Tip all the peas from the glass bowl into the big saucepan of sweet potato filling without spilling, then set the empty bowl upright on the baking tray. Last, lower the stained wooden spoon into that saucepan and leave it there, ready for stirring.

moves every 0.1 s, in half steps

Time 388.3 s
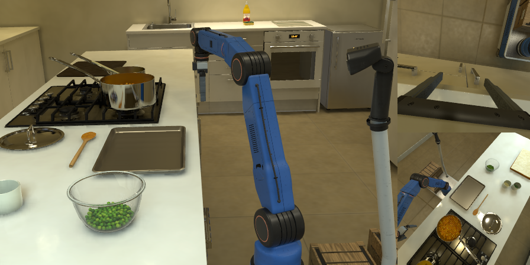C520 R506644769500600500502500400128

R501496498
R501486498
R501474498501498503500
R501454494501496506500
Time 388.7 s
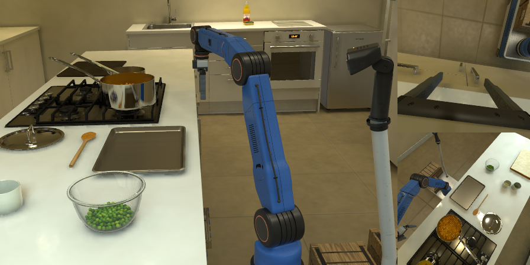C520 R506642769499600500503500400128

R500434488501494506500
R496424472502490508500
R493424451501488510496
R492434422501490510500
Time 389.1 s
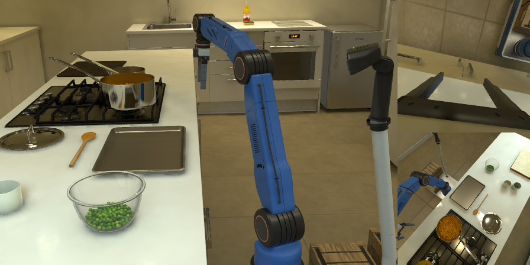C520 R505627762493600501510501401124

R488454397502490508497
R488472375502490508500
R488482363500492507497
R485488360499492509500
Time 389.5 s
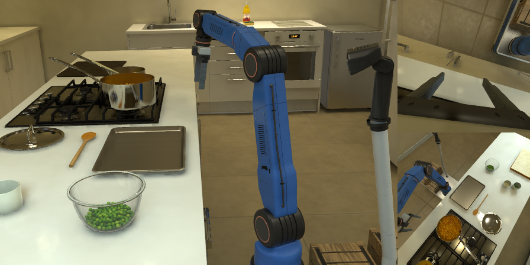C520 R501622735488599501516503401118

R484488359499492509497
R486488358500492507500
R486488358500490507497
R486488358499490509500
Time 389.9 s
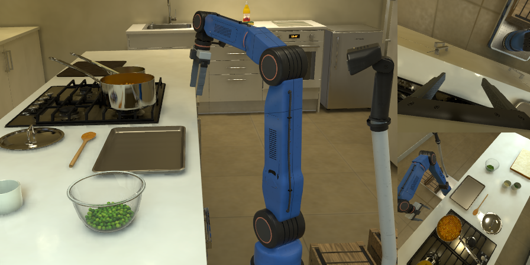C520 R498621706482598501523506403112

R485488357499492509500
R485488357499492509500
R484488359499490509495
R485488360499490509500
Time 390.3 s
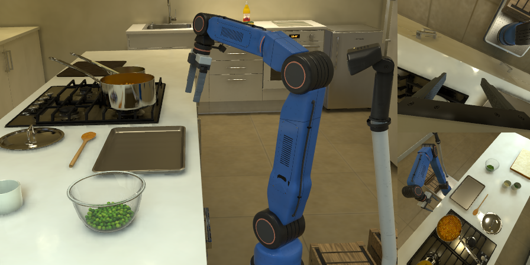C520 R494619676476597501528508404107

R486488358499490509497
R485488357499490509500
R484488359499492509497
R484488366499492509500
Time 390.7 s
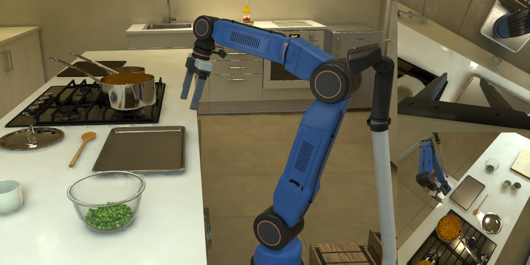C520 R490618646471596500533511406101

R488488375499492509500
R488490385499492506497
R488490394499492506500
R488490401499492506500
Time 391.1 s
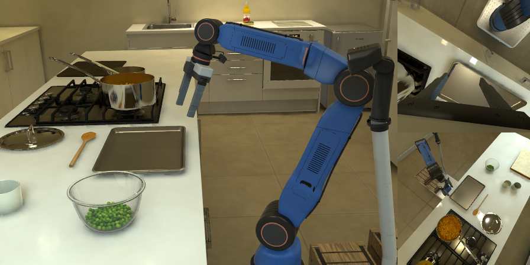C520 R488616623467594500538513408098

R488490406499494506497
R488490408499494506500
R488490408499494506500
R488490408499494506497
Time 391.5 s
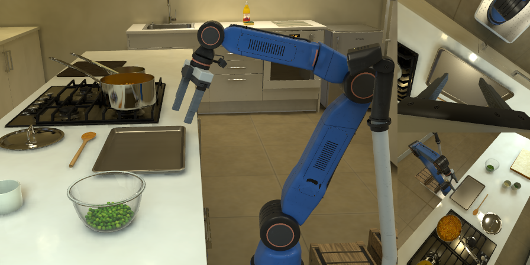C520 R486615606464593499540515410095

R488490408499492506500
R489490411499492506500
R489490411497494505500
R489490407497494505500
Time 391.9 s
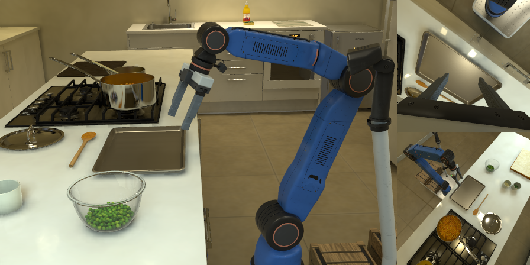C520 R483614585460591497544517412092

R487490403500494504500
R487490403500492504495
R486490397499492506500
R486490388499492506500
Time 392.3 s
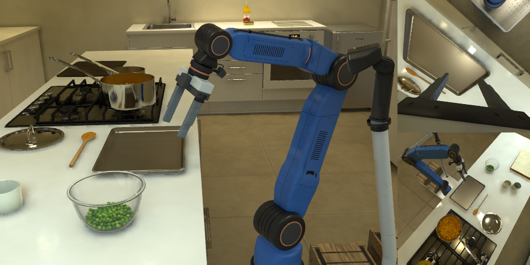C520 R481613567457590496547519414092

R485490378499492506500
R485488368500492507497
R482488357500490507494
R481490352499490509500
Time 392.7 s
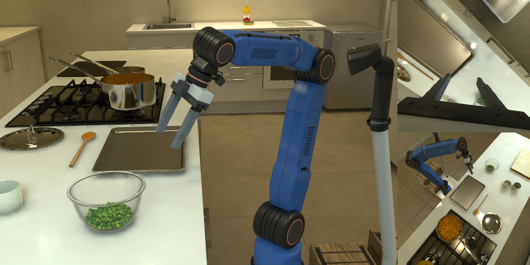C520 R478612541453588495551522417081

R482488353499490509497
R482488353499490509500
R482488353500490507497
R482490353500490507500
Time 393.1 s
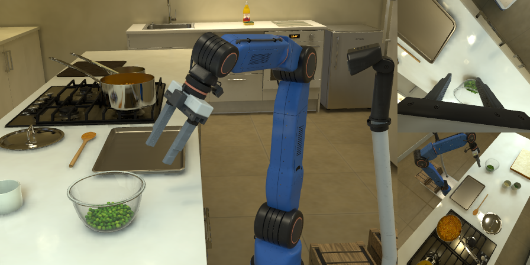C520 R474610511448585492555526420075

R483490356499490509500
R484490359499490509500
R486488367498490508496
R487490384499492506500
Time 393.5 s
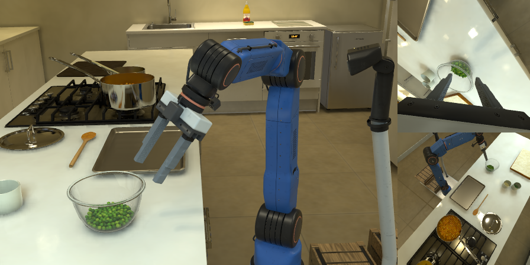C520 R470608481444582489558529424071

R490492409499494506500
R494494438500496504500
R497494463
R501494484499498502500
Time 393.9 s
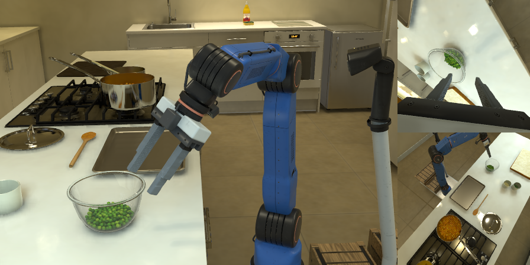C520 R468608466443581488560531426071

hold
hold
hold
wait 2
R502494504
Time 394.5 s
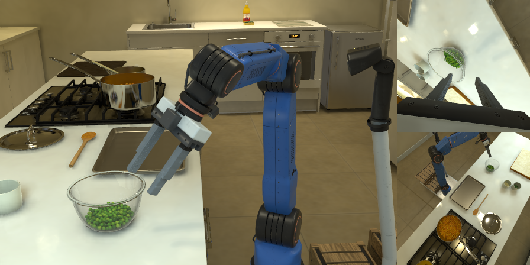C520 R468608466442581487560531426071

hold
R503494502
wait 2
R500498500
R494504499
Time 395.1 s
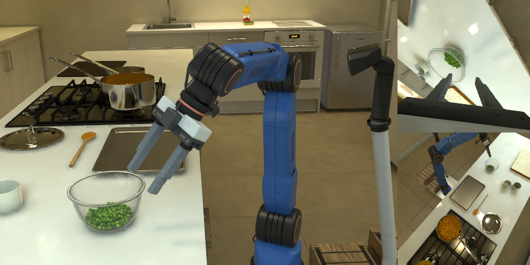C520 R468607466442581487560531426071

R485516498
R473534495
R463548491
R457554490
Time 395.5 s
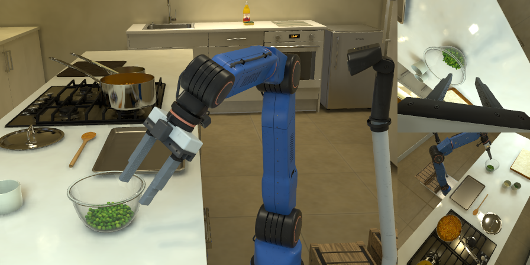C520 R463615465442581487560531426071

R459550491
R467544492
R475534494
R485522498
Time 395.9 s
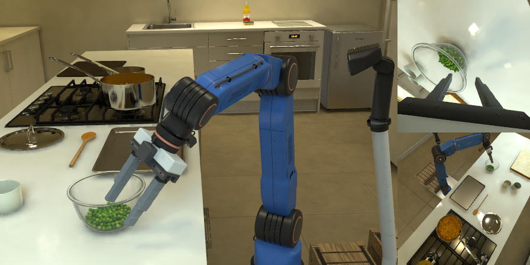C520 R455625463442581487560531426071

R491510499
hold
hold
R502496501500500500460
R502496501500500500460
R502496501500500500460
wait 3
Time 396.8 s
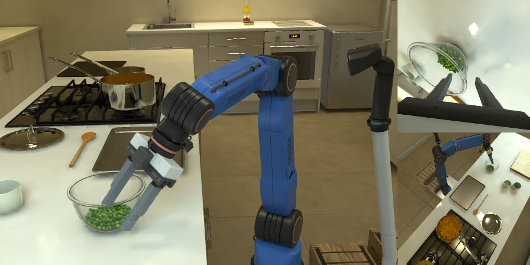C520 R453627463442581487560531426071

hold
hold
R502496501500500500460
hold
hold
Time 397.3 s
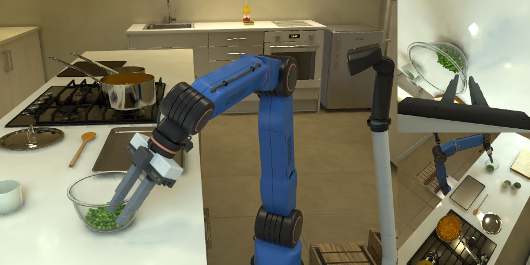C520 R453627463442581487560531426031

hold
hold
hold
hold
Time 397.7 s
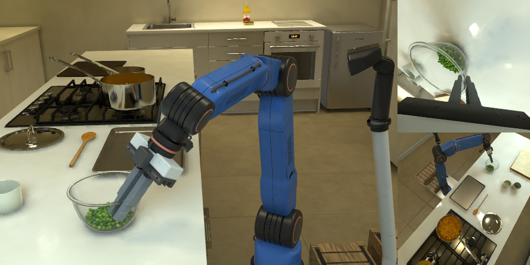C520 R453626463442581488560532427012

hold
R503490499
R504480500
R502464504
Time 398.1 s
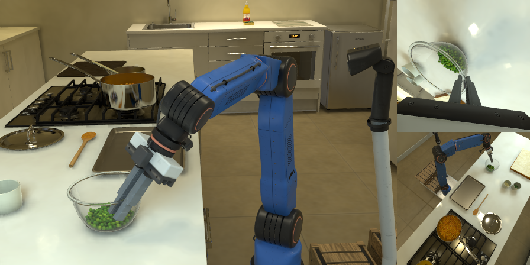C520 R454626463443581487560530426011

R500448512499502502500
R496436526501504503500
R490432543499508502500
R483432562496512502500
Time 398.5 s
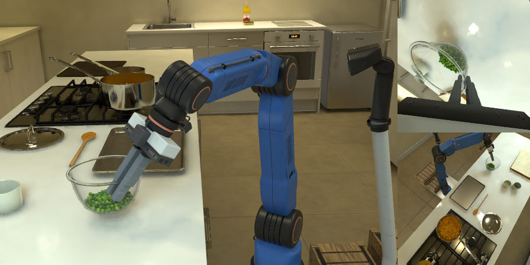C520 R452615468443581487558529424011

R479434581494516501500
R473440601493520500500
R468450614491522499500
R467456623491524499500
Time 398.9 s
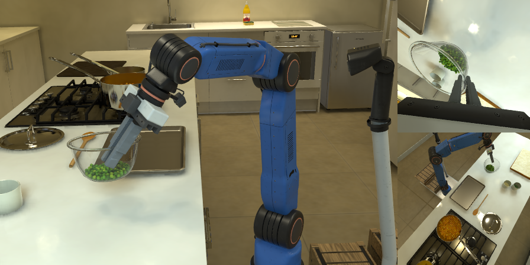C520 R446603487443581489547522415011

R466456627493526500500
R466458627493526500500
R464458628491526499500
R465458626491526499500
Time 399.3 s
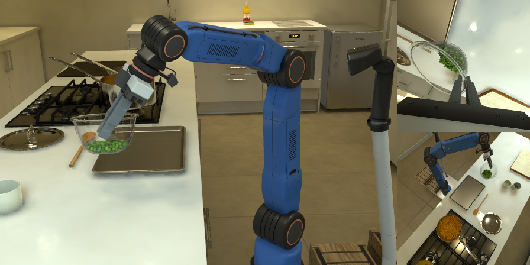C520 R439596514442581493531514406011

R465456626494526499500
R466456627494524499500
R466458627491526499500
R465458626491526499500
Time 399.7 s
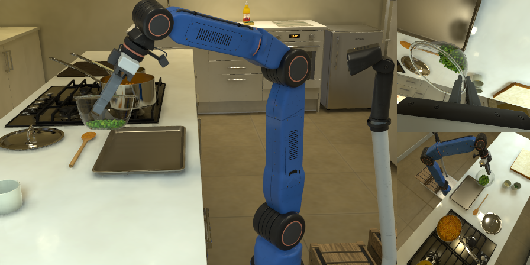C520 R432589538443582496516507402011

R463458625494526499500
R465460626494526499500
R465460626492526498500
R465458626492526498500
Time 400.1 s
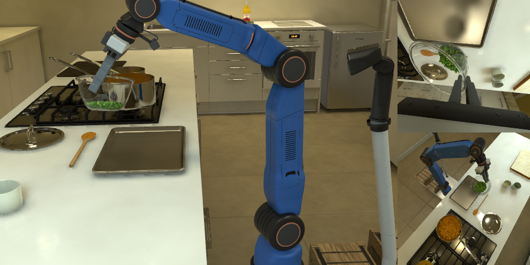C520 R424581564445583500498499400011

R463458625492526498500
R465458626491526499500
R463462625491526499500
R465462622492526502500
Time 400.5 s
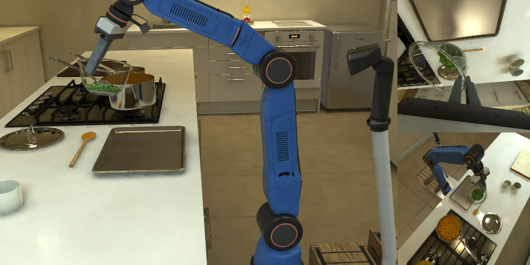C520 R416573594447585503477489403011

R464468616492524502500
R466470613488524504500
R465476610487524506500
R469478608486522508500
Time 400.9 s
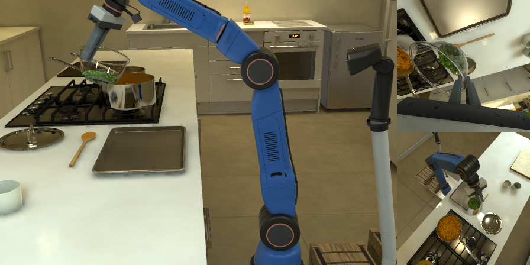C520 R408568619445584503462478410011

R468482605486522508500
R468484602485522509500
R470482599487522510500
R473482594487520510500
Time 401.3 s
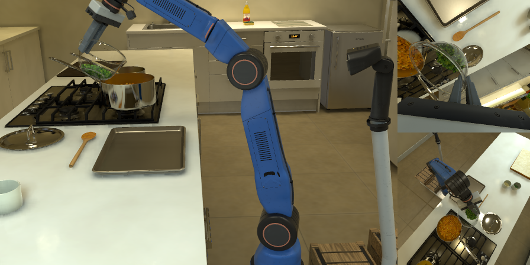C520 R401565641440580502450465421011

R475484583488518509500
R479488569490516508500
R485488554494512506500
R491488537495508504500
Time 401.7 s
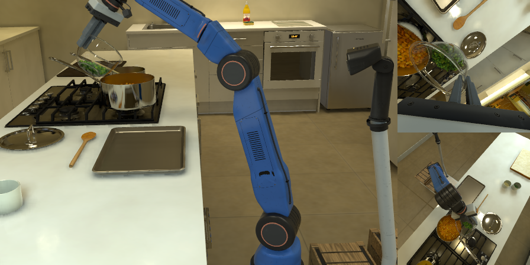C520 R396563657436577502444456430011

R495492523496506502500
R499492509
hold
R504494498501500498500
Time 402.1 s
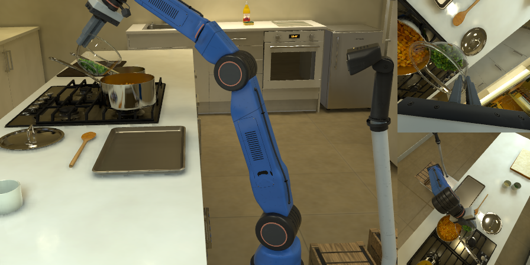C520 R395563660435576503443453432011

hold
R504494498
hold
hold
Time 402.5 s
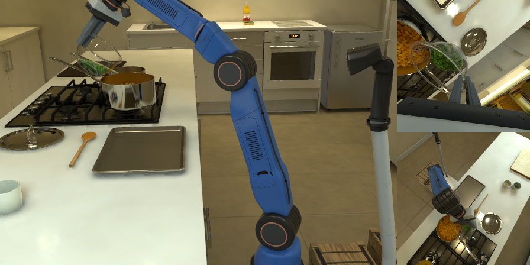C520 R395563660435576503443454432011

R505492496
R505492491
hold
hold
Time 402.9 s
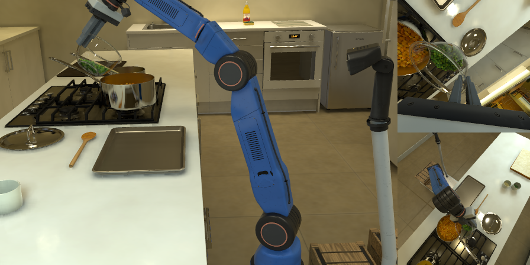C520 R395563659435576503443454432011

hold
R507494504499500502500
R513494510494500506500
R520494521487500510500
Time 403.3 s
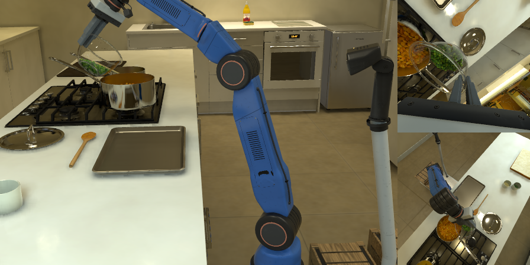C520 R396563661433574500444449434011

R526494530482500515500
R533496539476500520500
R538496542474500524500
R538494542474500524500
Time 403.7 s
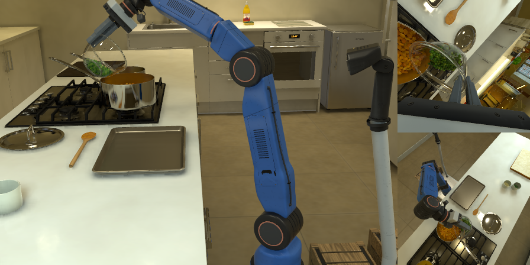C520 R402564670422561487455430445011

R535492538475502522500
R535490535473502521500
R534490533476500520500
R531486530479500520500
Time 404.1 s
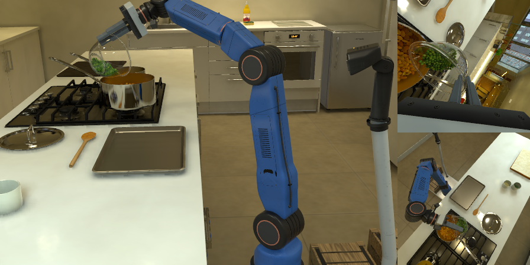C520 R409563677413544477467414460011

R528486527481500516500
R526488523482500515500
R524488522484500514500
R522488521484502514500
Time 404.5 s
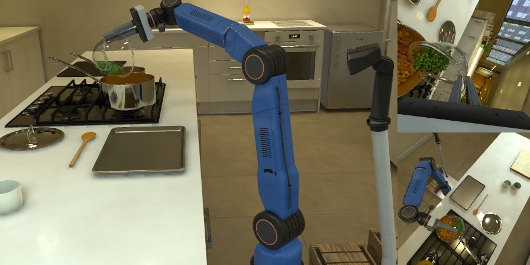C520 R414561683409531472477407472011

R522488521484500514500
R522490518485500512500
R521492520485500512500
R522490518485500512500
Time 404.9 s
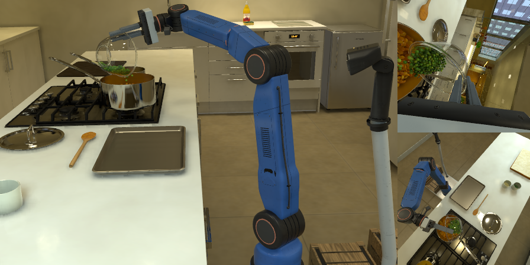C520 R418560688407519470486403482011

R521492520484500514500
R522492521484500514500
R524494522484500514500
R524494522484500514500
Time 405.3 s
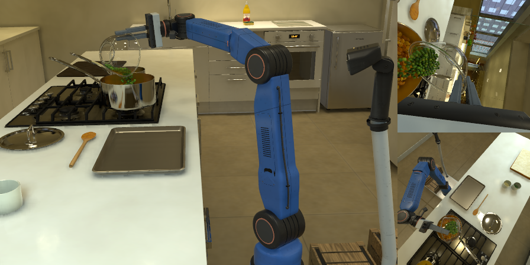C520 R422560693405506468496400493011

R523496524484500514500
R525498525482500515500
R526498526481500516500
R528500524483500516500
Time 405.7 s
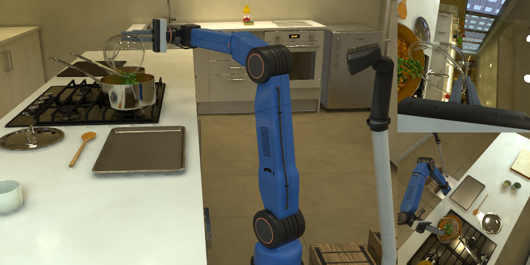C520 R427560698405494468505400504011

R524500522485500512500
R518498516489500510500
R511496509493500507500
R507494504495500504500
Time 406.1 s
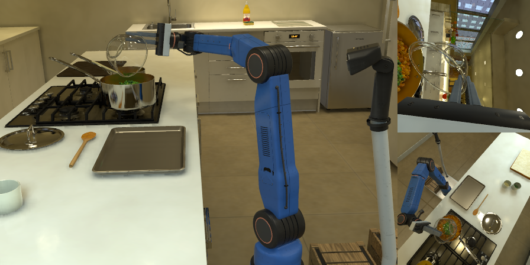C520 R430561702406484469512401512011

hold
hold
R502494497499500502500
hold
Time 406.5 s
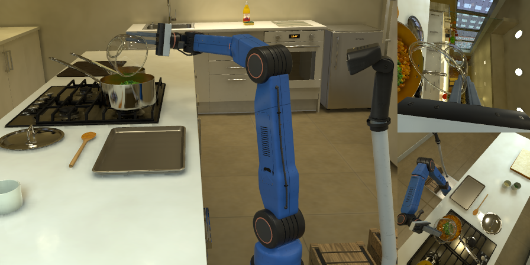C520 R430561702406484469512402513011

hold
hold
R496494491503500499500
R488494481508500495500
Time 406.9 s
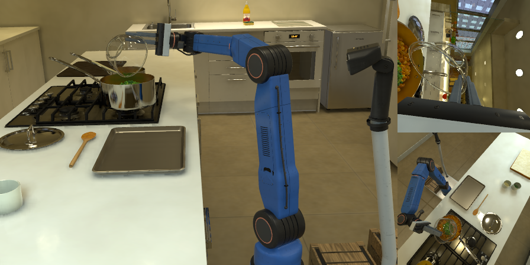C520 R430562702406485469512401512011

R474490465515500488500
R464490452521500480500
R452490437529500476500
R443488428535500470500
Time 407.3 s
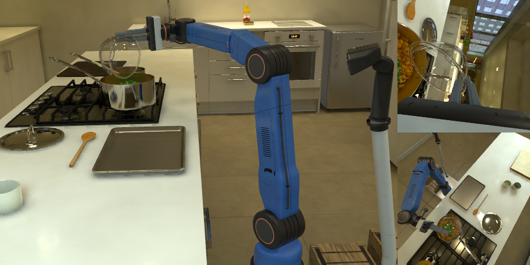C520 R420561690406507468495400492011

R437488419537500466500
R437488419540500466500
R444490419541498467500
R457492417541496467500
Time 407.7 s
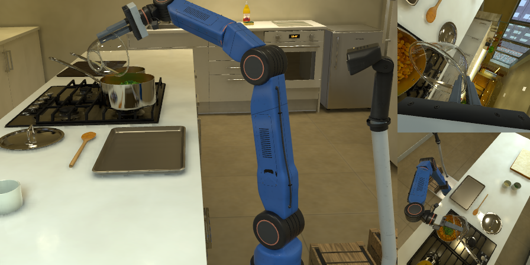C520 R407560674412541475469413462011

R476496413542494470500
R499504410541492471500
R524512407543488472500
R541518406543484472500
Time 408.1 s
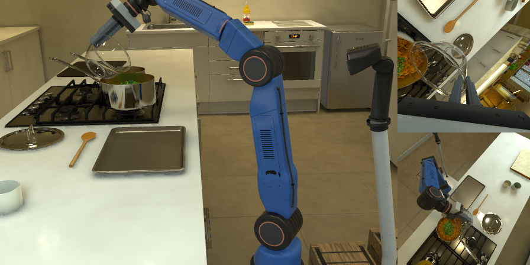C520 R408563655426566487456438435011

R554522404543482472500
R560526403543482472500
R562528402543482472500
R560532403540482473500
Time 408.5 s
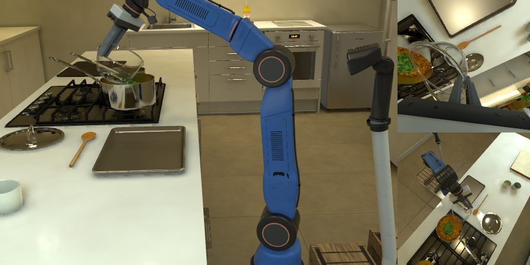C520 R420570635441581503456471415011

R558542406537482478500
R558550406534482483500
R558558406530482486500
R553566406527482486500
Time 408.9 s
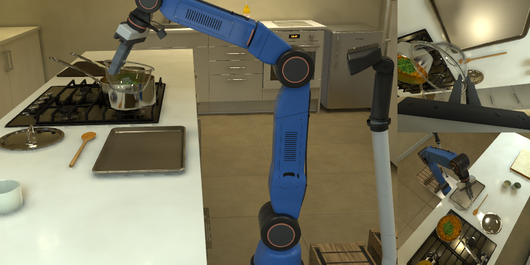C520 R431582615450585517465498406011

R552572408525480490500
R552574408526482492500
R552574408526482492500
R551574409525482490500
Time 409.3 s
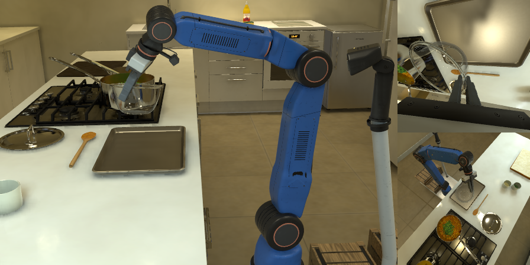C520 R441599596451583527478518404011

R547572416522484490500
R542570425519486493500
R534570441516488493500
R526564457512490496500
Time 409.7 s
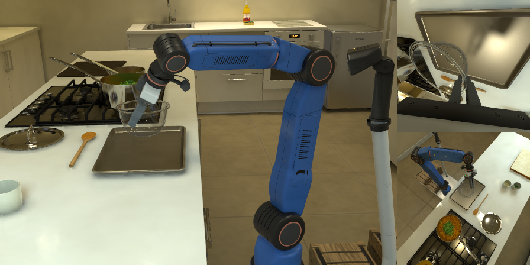C520 R448613583452581533488531406011

R517554473507494497500
R509542485504498498500
R506530494
R504518498
